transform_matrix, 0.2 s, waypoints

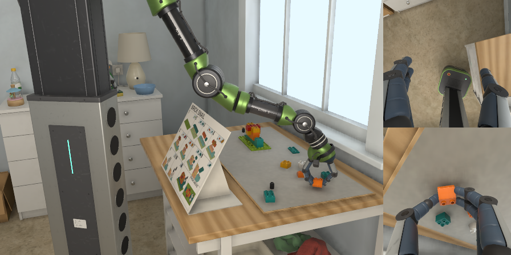R 144 -767 38, 16 2 -99, 19 98 5, 26, tips 0 -21 144, 12 21 146, -12 21 146. L 475 220 281, 19 10 -98, 19 -98 -6, 126, tips 0 75 145, 12 -74 147, -12 -74 147. Base. Camera -1126 -646 634, 92 24 -30, 24 -97 -4
right matrix: -0.968 0.194 0.162 0.144 0.200 0.980 0.021 -0.767 -0.154 0.053 -0.987 0.038; gripper: 0.026; thumb: 0.000 -0.021 0.144; index: 0.012 0.021 0.146; middle: -0.012 0.021 0.146
left matrix: 0.964 0.189 0.187 0.475 0.174 -0.980 0.097 0.220 0.202 -0.061 -0.978 0.281; gripper: 0.126; thumb: 0.000 0.075 0.145; index: 0.012 -0.074 0.147; middle: -0.012 -0.074 0.147
base: 0.000 0.000 0.000

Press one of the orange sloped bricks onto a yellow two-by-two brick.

right matrix: -0.975 0.151 0.165 0.179 0.156 0.987 0.022 -0.760 -0.160 0.048 -0.986 0.063; gripper: 0.011; thumb: 0.000 -0.001 0.135; index: 0.012 0.002 0.140; middle: -0.012 0.004 0.140
left matrix: 0.964 0.189 0.186 0.475 0.174 -0.980 0.096 0.220 0.201 -0.060 -0.978 0.281
